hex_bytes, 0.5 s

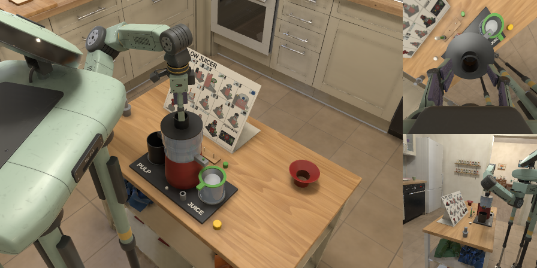R -69 759 903, 1 100 0, 7 0 -100, 73. Base. Camera 1100, 0 70 72, 100 1 0

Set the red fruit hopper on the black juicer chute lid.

9757847F68328A53C6000800800800
